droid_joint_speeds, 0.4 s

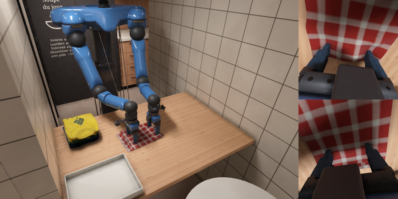R joints -18 24 77 0 -101 -75, 555 -59 17, 0 -1 -100, 100 6 0, 80. L joints -14 21 82 0 -103 -72, 548 97 16, 0 0 -100, -100 -6 0, 84. Torso joints 667. Base. Camera 1379 -391 829, -75 41 -52, 47 88 1

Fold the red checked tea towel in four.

[0.05, -0.02, 0.03, 0.00, -0.01, -0.05, 0.15, 0.00, 0.00, 0.00, 0.00, 0.00, 0.00, 0.10, 0.000, 0.000, 0.000, 0.000]
